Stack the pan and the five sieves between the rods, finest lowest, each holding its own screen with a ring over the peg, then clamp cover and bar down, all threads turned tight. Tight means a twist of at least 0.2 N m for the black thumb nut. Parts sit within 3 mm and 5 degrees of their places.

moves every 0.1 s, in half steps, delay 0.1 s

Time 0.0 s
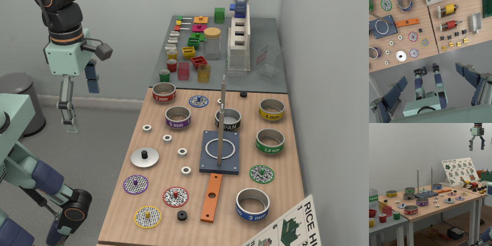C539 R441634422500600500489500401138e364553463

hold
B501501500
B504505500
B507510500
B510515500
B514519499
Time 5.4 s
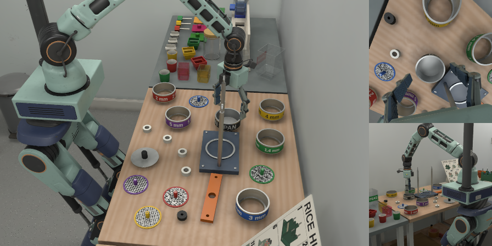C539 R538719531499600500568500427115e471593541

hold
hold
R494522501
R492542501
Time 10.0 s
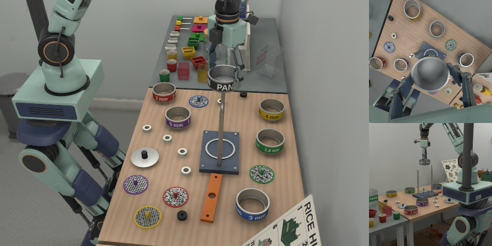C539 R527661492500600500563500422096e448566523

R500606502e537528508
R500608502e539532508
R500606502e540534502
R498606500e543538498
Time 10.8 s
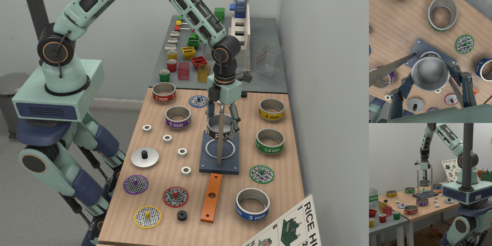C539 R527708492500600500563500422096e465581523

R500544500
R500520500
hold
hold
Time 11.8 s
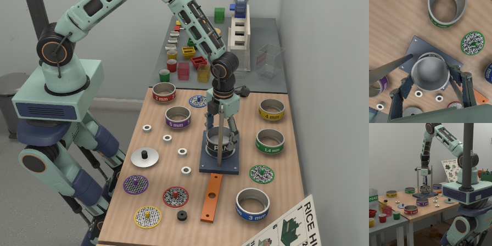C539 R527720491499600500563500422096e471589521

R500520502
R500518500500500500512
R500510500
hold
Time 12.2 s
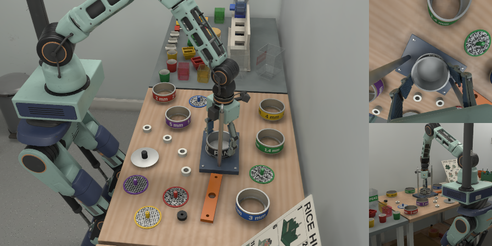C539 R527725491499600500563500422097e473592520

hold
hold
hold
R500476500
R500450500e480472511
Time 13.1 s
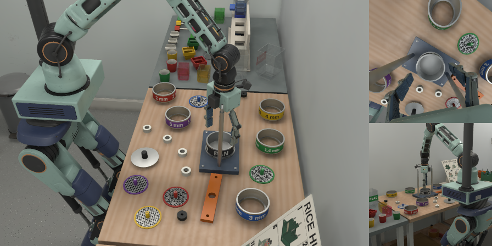C539 R527709491500600500562500422110e467584523

R567446462502520498500
R585474460502524498500
R592500482500522498500
R589518512500514498500
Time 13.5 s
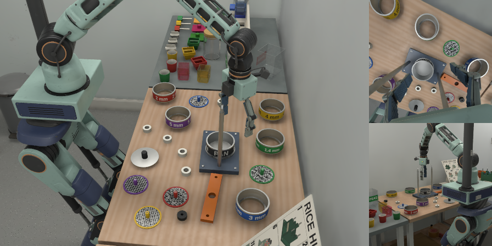C539 R541697485501600501551500414114e470587519

R580530545
R571540564500500498500
R564546569
R562552560
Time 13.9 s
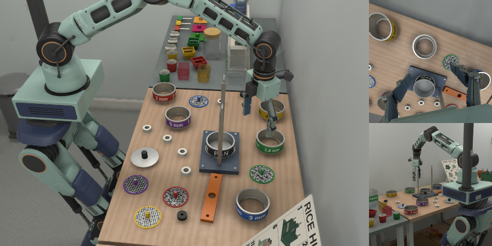C539 R558702492501600501546501411114e479602519

R552558532500504498500
R541562510501510496500
R529552496501510496500
R517534495501506496500
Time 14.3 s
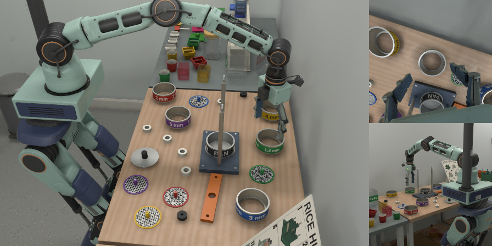C539 R569715501502600501543500410114e486620519

R509518495500504498500
hold
hold
hold
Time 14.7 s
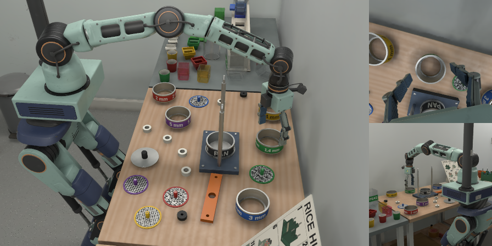C539 R572720500503600501540500408114e487626517

R500522500
R500542502
R500548500
R500536500500500498500
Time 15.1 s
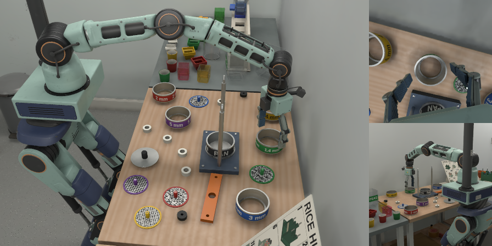C539 R571724500503600501540500408114e488628517

R500522500
hold
R500500500
R498500500500500500460
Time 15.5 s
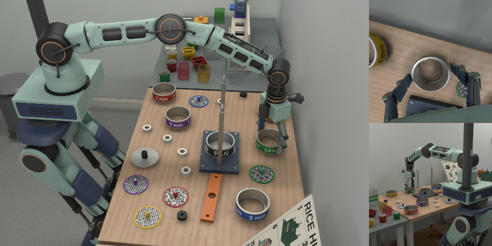C539 R572729500503600501540500408114e488631517

R500500500500500500460
R500500500500500500460
R500500500500500500460
R500500500500500500490
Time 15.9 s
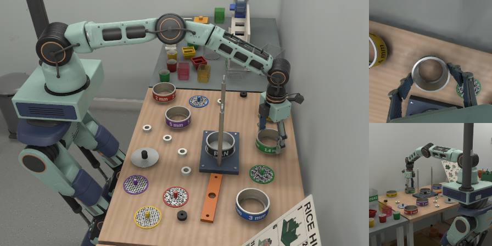C539 R572729500503600501540500408097e488631517

R500500500500500500490
R500500500500500500490
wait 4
R498476500500494500500
R494448497500488500500e493460509
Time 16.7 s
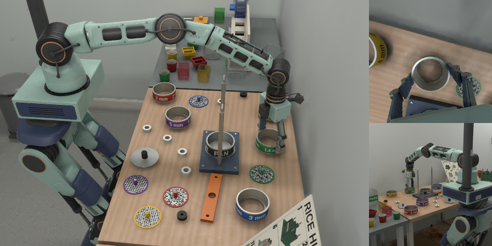C539 R572729500503600501540500408096e488631517

R479418493500478500500e486426514
R457410487500468500500e474396514
R438412482500464500500e462382510
R420428480500466502500e454390507
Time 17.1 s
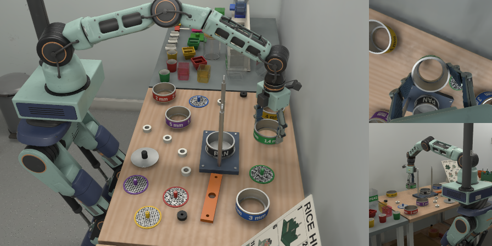C539 R567714498504600502554499416096e484615520

R409442476500466502500e449398502
R405450475500468502500
R410460478500474502500
R422470482499480504500
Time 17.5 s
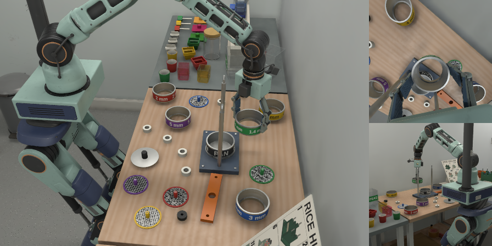C539 R548701493504600503574499433096e472591520

R437484490499488504500
R450498498500494502500
R453522503
R457542503
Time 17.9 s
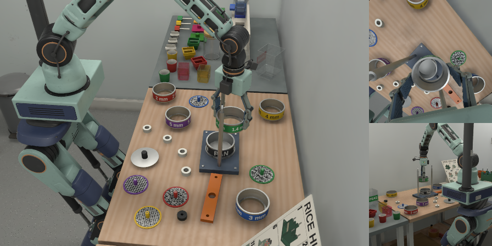C539 R533697491503600503581499441096e464580519

R473548502
R490540500
R498522500
hold
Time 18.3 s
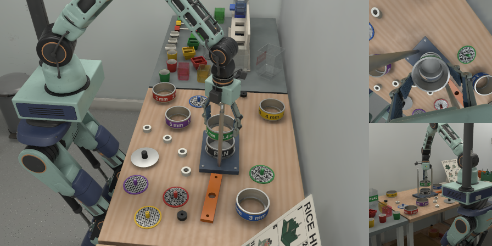C539 R527706492502600503581500441096e464580519

hold
hold
R500512502
R500526502
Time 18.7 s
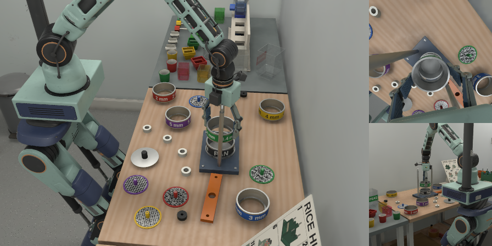C539 R527707492502600503581500441096e464581519

R500532500
R500526500e514514502
R500520500e512512502
R500516500500500500512e508510499
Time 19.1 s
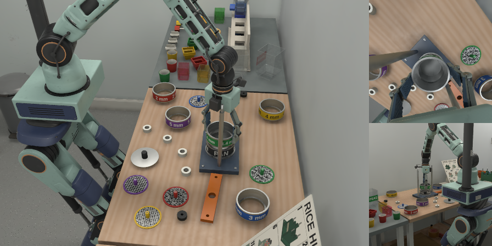C539 R527713492502600503581500441096e467584518

R500510500e504506499
Re502502500
hold
hold
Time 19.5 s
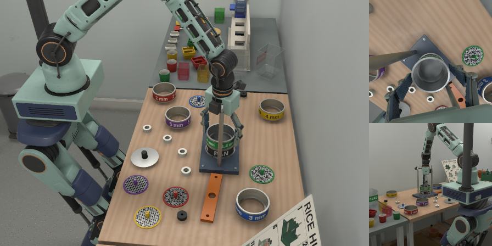C539 R527716492502600503581500441109e468585518

hold
R500474500
R500446500
R500418498
R505406497500500500460
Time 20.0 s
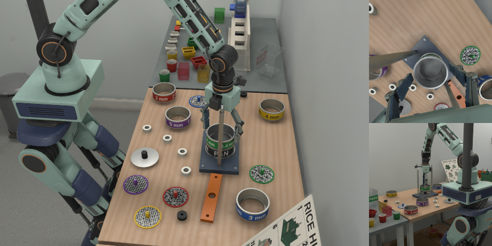C539 R527710492502600503581500441109e466582519

R522418487500498500460
R544442474500496502460
R567482462500494502460e541542484
R580520454500494502460
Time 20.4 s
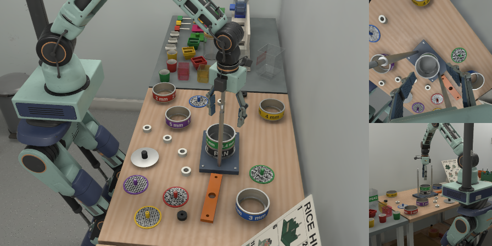C539 R532692489502600502582500442088e461578518

R581546450500492502460
R575560447498490500470
R561572447498490498500
R550580449498490498500
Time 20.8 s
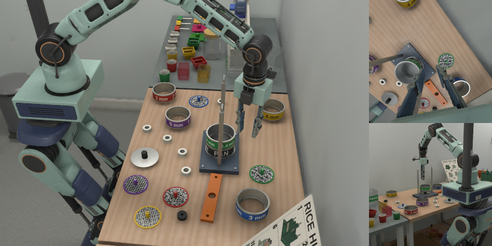C539 R549700478500600502585501447031e475595511

R540582452498490500500
R531574458496490497500
R523556471498494498500
R515536482498496498500
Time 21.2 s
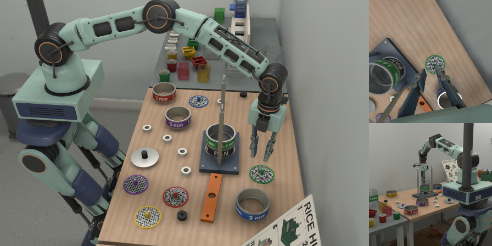C539 R558717468499600501589501454029e483615501

R507520491
R503506496
hold
hold
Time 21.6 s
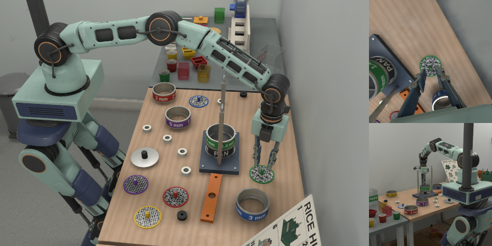C539 R560722466500600500590500456029e484621499

R500518500
R500534500
R500540500
R500532500
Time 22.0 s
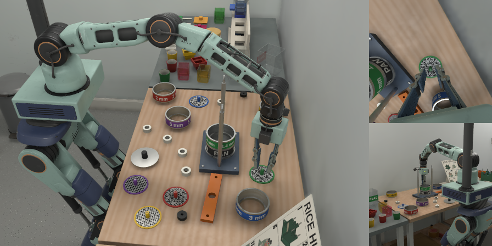C539 R560726466500600500590500456029e485623499

R500518500
hold
hold
R500500502500502500470
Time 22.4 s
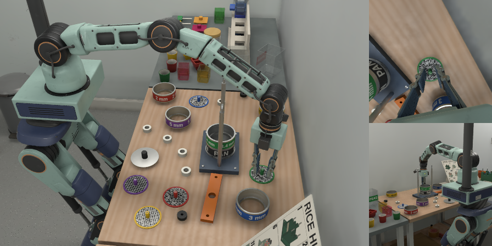C539 R560730466500600500590500456029e485626498

hold
hold
hold
hold
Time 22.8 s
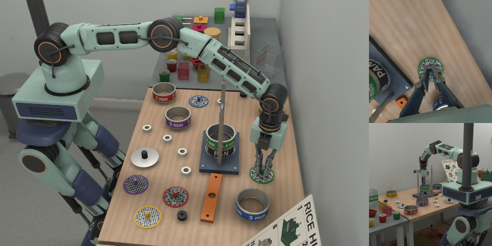C539 R560730466500600500589500455011e485626498

hold
hold
hold
R500474500500502500500
R500444500500506500500
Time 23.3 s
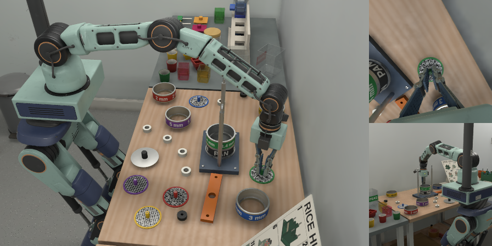C539 R560730466500600500589500455010e485626498

R498412502500512500500e494450515
R491400505500518502500
R477396519500522502500
R461408532502524500500
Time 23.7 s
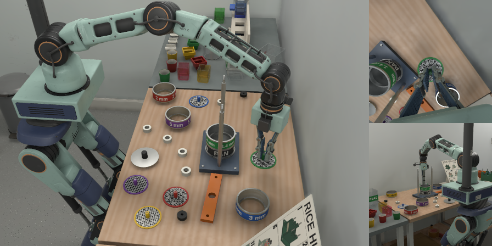C539 R559710467500600500584499445010e483615501

R440430547500524500500
R426456557500524502500
R417478568500522502500
R415494568501520504500
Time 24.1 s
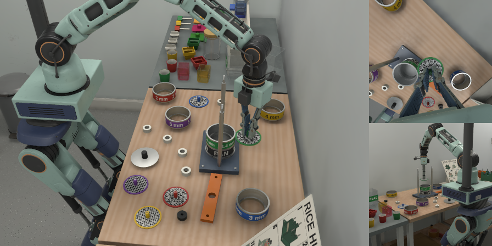C539 R545697478502600500572499431010e474592512

R420506562501518504500e458450548
R433516552500514502500
R458524534500508502500
R477528517502504502500
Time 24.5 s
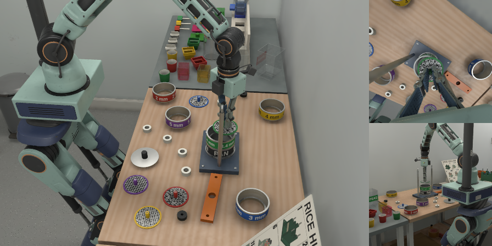C539 R529699490501600500564499423010e464580522

R493520505
hold
hold
R500516500
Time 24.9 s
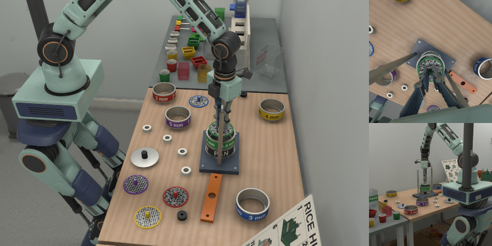C539 R527702491500600500563500422010e464580523

R500532500498500500500
R500542500
R500542500
R500536500
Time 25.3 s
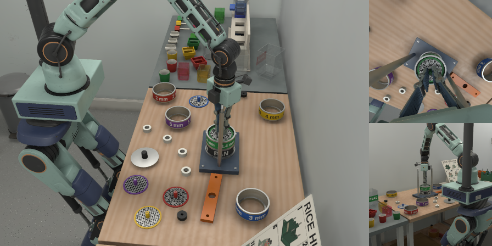C539 R527709491500600500563500422010e466583523

R500528502500500500513
hold
R500504500
hold
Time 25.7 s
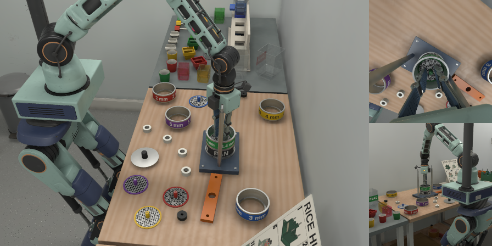C539 R527714492500600500562500422024e469586522

hold
hold
R500478500
R498454500
R490436498500502500500e470466512
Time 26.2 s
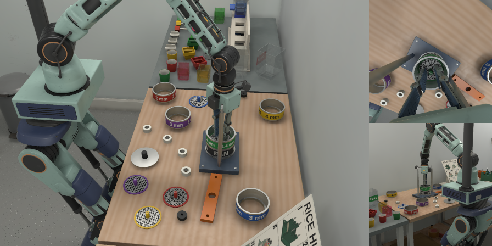C539 R527712492500600500563500422024e468585522

R480434499500506500523
R460454500500512500500
R441482499500516500500
R441502499500516500500
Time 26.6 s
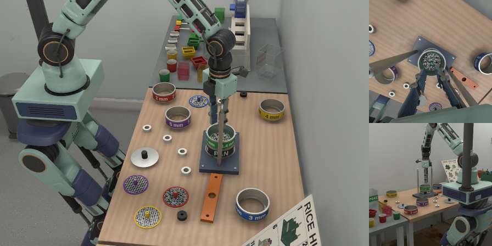C539 R522700491500600500559499419034e460576524

R451512501500514502500
R452520499500514502500
R450528498502516500500
R439542499502522500500
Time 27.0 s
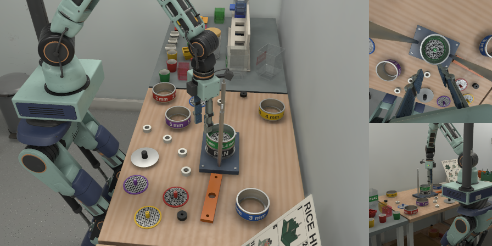C539 R510702491500600499549499413047e455572525

R434556498500526502500
R443564499500524502500e518516499
R462564500500522500500
R478556501500518500500
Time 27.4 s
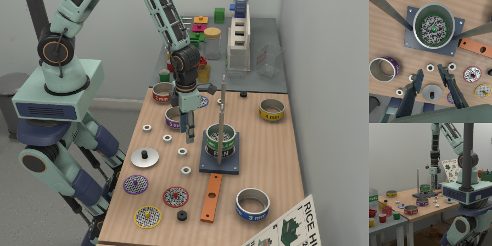C539 R497713491500600500533500406047e456573523

R492540499500512500500
R496522499
R500506500500502500500
hold
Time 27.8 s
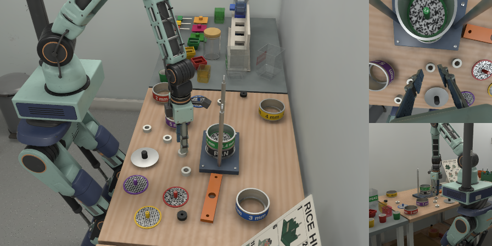C539 R494723491500600500523500403047e461577521

hold
R500518500
R500534500
R500538500
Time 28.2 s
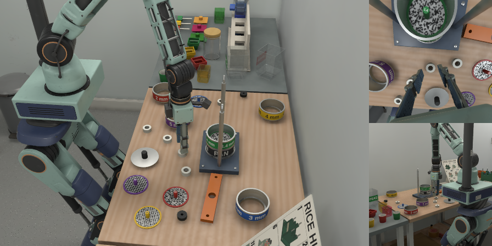C539 R494724491500600500523500403047e462578521

R500530502
R500518500
hold
hold
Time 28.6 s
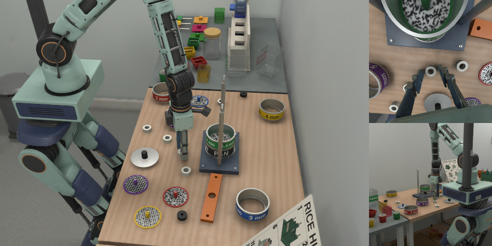C539 R494731491500600500523500403047e466582518

R502498500500500500460
R500500500500500500460
R500500500500500500460
R500500500500500500464
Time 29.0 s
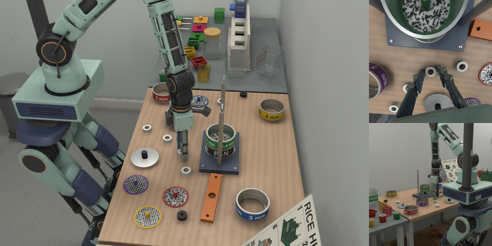C539 R494731491500600500523500403036e466582518

hold
hold
hold
hold
R500474500500504500500
